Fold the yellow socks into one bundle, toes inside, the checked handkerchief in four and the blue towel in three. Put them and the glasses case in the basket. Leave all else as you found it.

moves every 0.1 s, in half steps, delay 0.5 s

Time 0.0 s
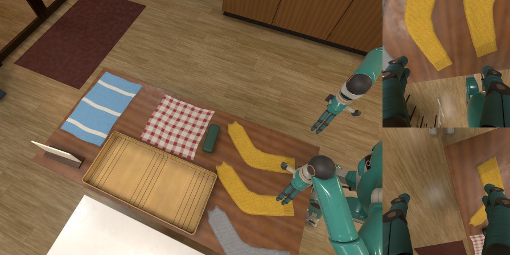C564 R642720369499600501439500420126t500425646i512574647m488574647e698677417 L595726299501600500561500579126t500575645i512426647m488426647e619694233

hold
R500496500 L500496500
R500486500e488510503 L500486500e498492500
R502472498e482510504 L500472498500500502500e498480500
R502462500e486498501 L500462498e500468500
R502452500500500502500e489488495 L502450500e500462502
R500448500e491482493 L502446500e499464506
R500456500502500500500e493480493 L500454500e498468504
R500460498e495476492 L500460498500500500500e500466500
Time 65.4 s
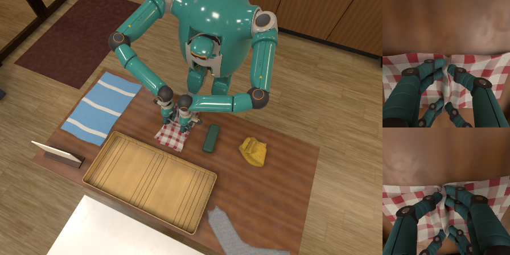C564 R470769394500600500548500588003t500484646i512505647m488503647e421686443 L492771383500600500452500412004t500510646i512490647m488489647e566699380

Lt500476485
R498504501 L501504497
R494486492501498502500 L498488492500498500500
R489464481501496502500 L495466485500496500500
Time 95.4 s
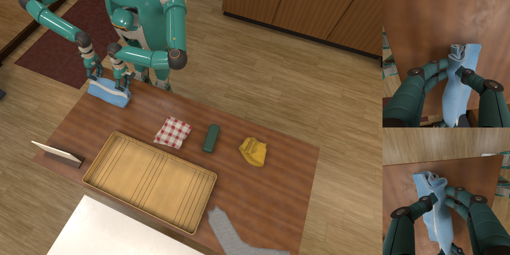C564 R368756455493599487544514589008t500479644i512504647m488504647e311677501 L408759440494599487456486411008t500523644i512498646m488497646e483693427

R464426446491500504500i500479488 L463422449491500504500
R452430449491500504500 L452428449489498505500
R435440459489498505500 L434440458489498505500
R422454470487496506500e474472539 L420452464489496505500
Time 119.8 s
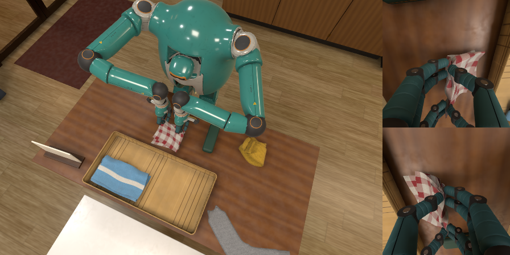C564 R465750382498600496548504588000t500488644i512504647m488504647e399677411 L487752373498600496452496412000t500511645i512496647m488496647e558697348

R482466407483498510500 L482462412484498509500
R484482402482498508500 L486480405483498510500
R484490397482496508500 L488488400482496508500
R486494397482496508500 L488492400484496507500
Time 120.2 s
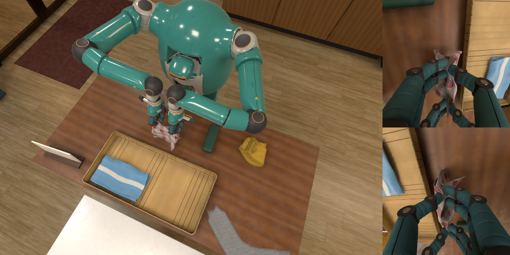C564 R459731370493599488547514587000t500488644i512504647m488504647e398666412 L481734361494599487452486413000t500511645i512496647m488496647e556686346

R486496397482496508500 L489492402484496507500
R486496397482496508500e546504475 L490494401482498508500
R488496396482496508500 L490494399482498508500
R488496396482498508500 L490494399483496510500
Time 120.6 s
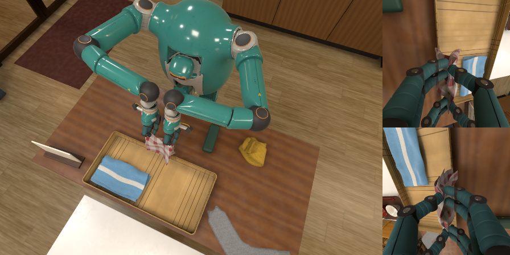C564 R455723351488597477545526585000t500488644i512504647m488503647e403661409 L476725342488596476455473415000t500511645i512496647m488496647e557680346

R486498397480498509500 L488494400483496510500
R484502397480496509500 L486500401482498508500
R484514402482496508500 L484510406482498508500
R483542420484498507500 L485540423485498507500
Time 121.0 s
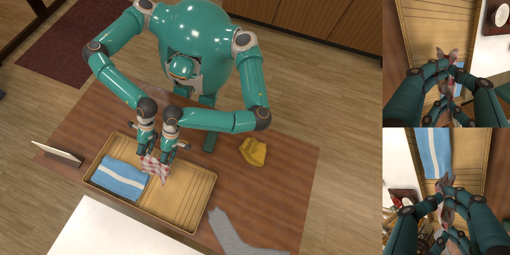C564 R451722328483592466541538583000t500488644i512504647m488503646e412663404 L473724321484592464459461418000t500511645i512496647m488496647e558680346

R486568445 L487568447491500504500
R497576484502500499500 L495576485502500499500
R508570518511500495500 L508570518511500495500
R515564539515500493500 L515564539516500493500
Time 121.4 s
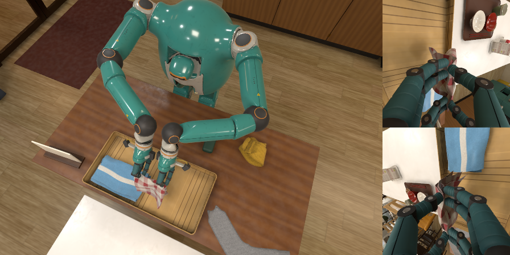C564 R448721306478586454536551578000t500488644i512504647m488503646e426667398 L471723299479586453463449422000t500511645i512496647m488496647e555680346

R521562546516500493500 L518564545516500493500
R521560546516500493500e480516505 L521562546516500493500
R521560546517500490500 L522560543519500494500e512516503
R516552541516500493500 L518554540517500494500
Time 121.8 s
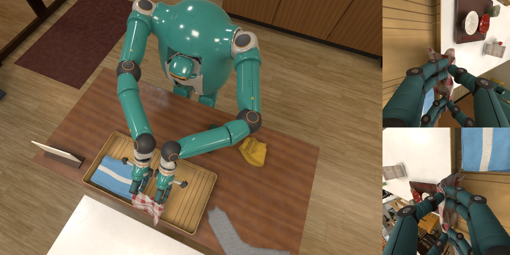C564 R446733294476584450534555576000t500488644i512504647m488503646e439678395 L468734287478583449465444425000t500511645i512496647m488496647e551687347

R514546535515500493500 L516546535515500493500
R515544533515500493500 L515544533515500493500
R514542531515500493500 L514542531515500493500
R514540531515500493500 L514542531515500493500
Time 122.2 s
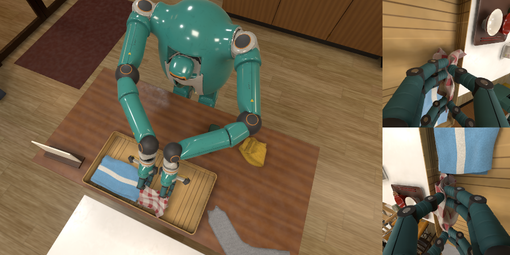C564 R450746303481590460537544582000t500488644i512504647m488503646e436683396 L472748296482589459462455419000t500511645i512496647m488496646e553692347

R514538531515500493500 L513540529515500493500
R512532526511500495500 L511532524511498495500
R508524518507500497500 L509524516507498497500
R505512511 L504514509505500498500
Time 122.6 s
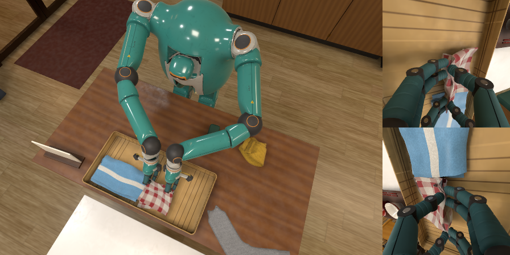C564 R453757312486595470539533586000t500488644i512504647m488503646e434687397 L476759304487594469461467414000t500511645i512496647m488496646e554695348

R502504504502502499500
hold
hold
hold
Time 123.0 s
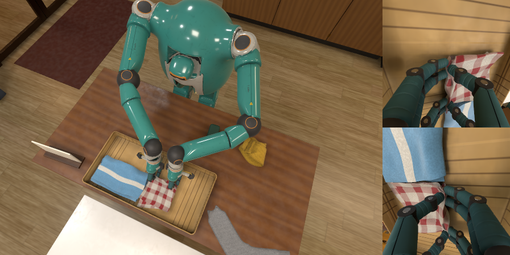C564 R456765318490597480540523589000t500488644i512504647m488503646e435692398 L479767311491597479460477411000t500511645i512496647m488496646e554699349

hold
hold
hold
hold
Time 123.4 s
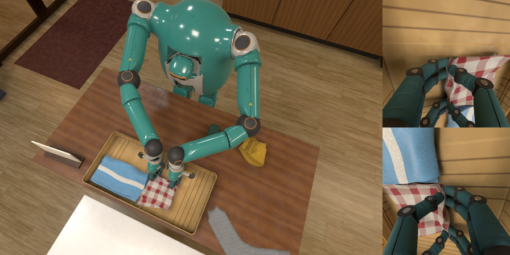C564 R457766319491598481541521589000t500488644i512504647m488503646e435693398 L479769312492598481459479411000t500511645i512496647m488496646e554700349

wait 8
R499500503i500479488 L503500501
R502500504t500520490i500485491m500485491 L503500503t500478489i500518490m500515492
R503500507t500508497i500498497m500498497 L502500505t500492496i500503496m500501497
R504500509t500499501i500508500m500508500 L503500507t500500501i500494499m500494500
R504500509t500492502i500514500m500515500 L504498509t500508501i500487499m500486500
R504498509t500494502i500510500m500511501 L504498509t500505501i500491500m500490501
R503498507t500489501i500513500m500513500 L503500507t500512500i500486500m500486500
R503496507t500496500i500504500m500504500 L503498507t500503500i500496500m500496500
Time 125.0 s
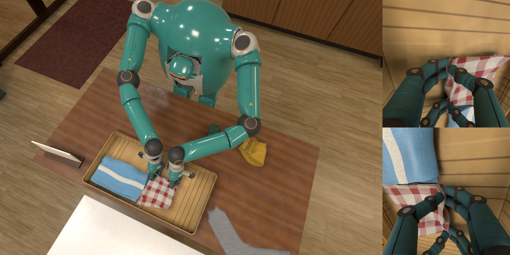C564 R457766320491598481541521589000t500488644i512504647m488503646e434693398 L480768312492598481459479411000t500511645i512496647m488496646e554700349

R506486508t500492500i500507500m500507500 L504488509t500509500i500492500m500492500
R503472507t500496500i500503500m500504500 L504474509t500504500i500496500m500496500
R503454507t500495500i500505500m500506500 L503454507t500512500i500488500m500488500
R500442511t500497500i500504500e478458499 L506440508t500517500i500482500m500482500
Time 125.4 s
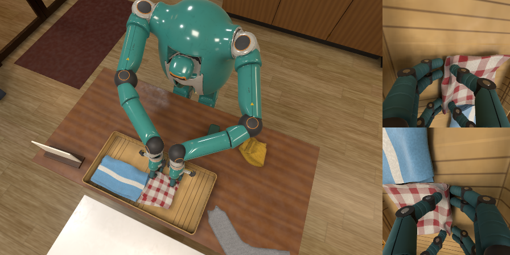C564 R458766322491598481541521589015t500484645i512516646m488516646e432692398 L480768314492598481459479411013t500516646i512485646m488485646e556700349

R491434519502502499500t500496500i500504500m500504500 L519434513t500524500i500476500m500476500
R478440534504504498500t500496500i500504500m500504500 L538440520500500500500t500527500i500473500m500473500
R457454555505510496500t500495500i500505500m500505500 L565456528t500527500i500473500m500473500
R438466572506516495500 L590470534t500528500i500471500m500471500
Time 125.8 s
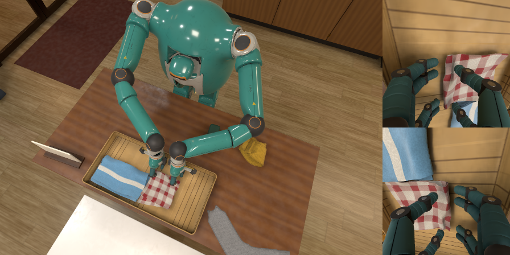C564 R459762323491598481541521589029t500476645i512522646m488522646e429690398 L481764316492598481459479411029t500524646i512478646m488478646e557698349

R428476579506518495500t500495500i500505500m500505500 L600480536
R429480580506518495500i500504500e409480552 L602482537
R427482581509518496500t500495500i500506500m500505500e416478558 L602484537t500504499
R427482581509518496500i500504500e423480563 L602484537
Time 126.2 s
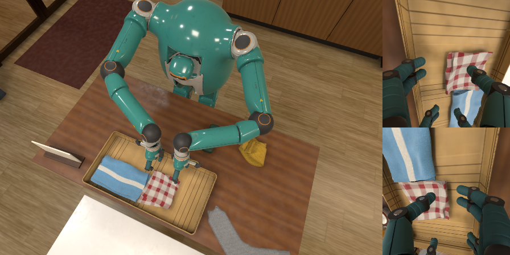C564 R456749329491598482543520588038t500472646i512527647m488527646e421682400 L487751319492598480460479411081t500550646i512452647m488452647e564692348

R426480579506518495500t500494500i500506500m500506500 L602484537
R427482581506518495500t500496500i500504500m500504500 L602486537
R427482581507518497500t500494500i500506500m500506500 L602492537501502497500
R428480579506518495500t500496500i500504500m500504500 L602498537503504497500
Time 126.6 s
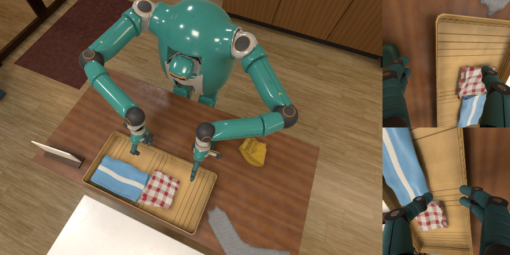C564 R441744346493599487555515582048t500467645i512532647m488532646e401677409 L509746327491598480460479411126t500573646i512427647m488427647e585687352

R428480579506518495500t500494500i500506500m500506500 L602504537509510496500
R427482581508518494500t500497500i500504500m500504500e456476588 L602510537515514493500
R428480579509518496500t500494500i500506500m500506500e462472590 L601518538516516491500
R431480575507518497500t500496500i500504500m500504500 L598522537516518491500
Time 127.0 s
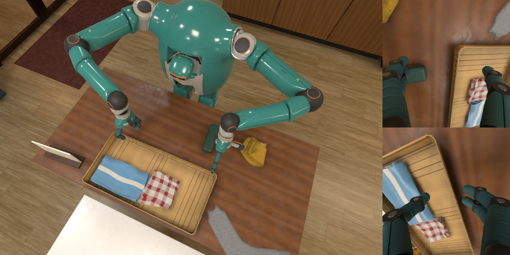C564 R426740364495600492566510575058t500462645i512537647m488537646e385673425 L531743334491598480460479411126t500574645i512427647m488427647e606677364

R443486563505514498500t500495500i500505500m500505500 L600524536514518492500
R459488545504510498500 L596522533514516492500
R478494523 L579520528512514492500
L556514521508510494500
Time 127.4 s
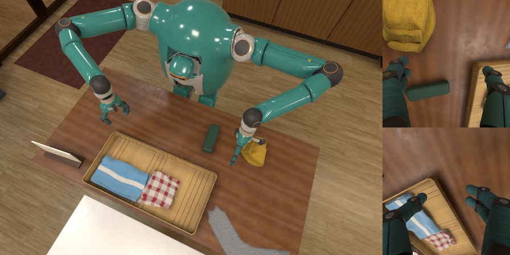C564 R410735381498600497575504566069t500457646i512543647m488542646e373669443 L553744342494599487452486413126t500574645i512427647m488427647e619663380

L531508510
hold
hold
hold
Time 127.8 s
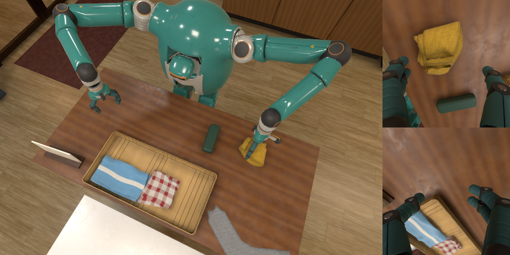C564 R399732394500600500581500558078t500452646i512547647m488547646e368665460 L574749350499600497441497419126t500574645i512427647m488427647e623652392

hold
L489520496
L481542493501500502500
L481556491
L486558493
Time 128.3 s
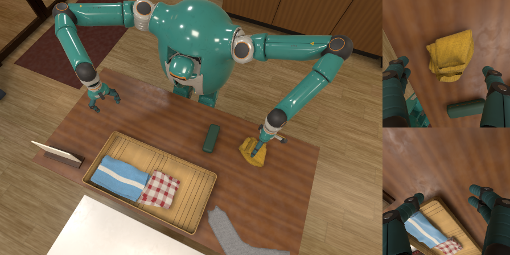C564 R399732394499600500581500558079t500451646i512548647m488547646e368665461 L580751352501600499439500421126t500574645i512427647m488427647e623648395

R501500502 L492556497
L497548499500502500500
L500538500
L500526500
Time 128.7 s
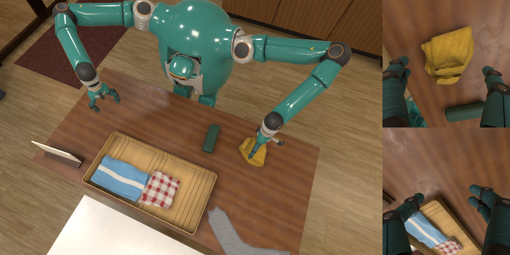C564 R399732394499600500581500558079t500451646i512548647m488548646e368665461 L577757351500600500439500421126t500574645i512427647m488427647e623652392

L500514500
hold
hold
Lt500495500i500504500m500504500
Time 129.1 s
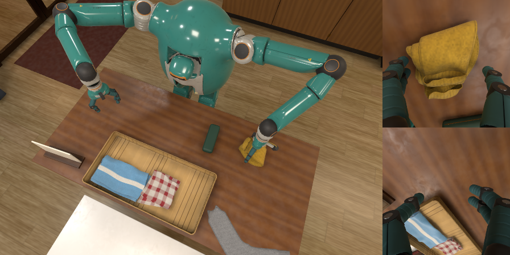C564 R399732394499600500581500558079t500451646i512548647m488548646e368665461 L576768350500600500438500422126t500574645i512427647m488427647e623662386

Lt500494500
Li500504500m500504500
Lt500496500i500504500m500504500
Lt500497500i500504500m500504500
Lt500497500m500504499
Lt500497500i500503499m500503499
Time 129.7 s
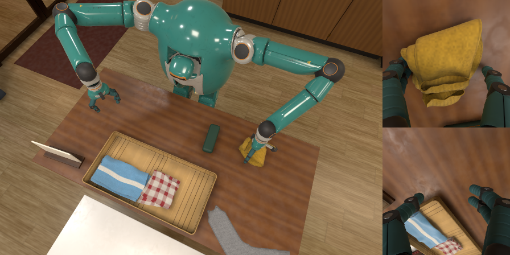C564 R399732394499600500581500558079t500451646i512548647m488548646e368665461 L576771351500600500438500422123t500570646i512430647m488430647e623664385

Li500503500m500504500
Lt500497500i500504500m500505500
Lt500497500i500505500m500505500
Lt500497500m500505500
Lt500497500i500504500m500505500
Lt500497500i500504500m500505500
Li500505500m500505500
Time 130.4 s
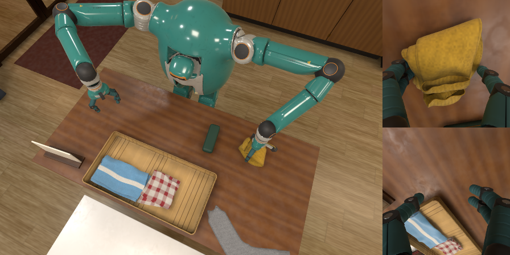C564 R399732394499600500581500558079t500451646i512548647m488548646e368665461 L576771351500600500438500422110t500564646i512437647m488437647e623664385

Lt500497500m500505500
Lt500497500i500505500m500505500
Lt500497500i500505500m500505500
Lt500496500i500505500m500505500
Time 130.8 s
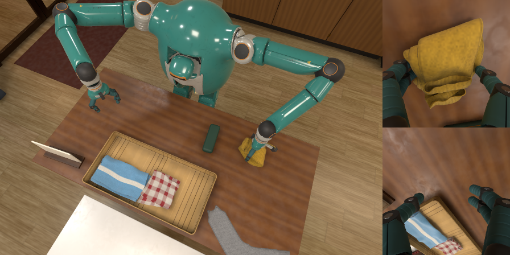C564 R399732394499600500581500558079t500451646i512548647m488548646e368665461 L576771351500600500438500422101t500560646i512441647m488443647e623664385

Lt500496500i500505500m500506500
Lt500496500i500505500m500505500
Lt500496500i500505500m500505500
Lt500496500i500505500m500505500
Lt500496500i500505500m500505500
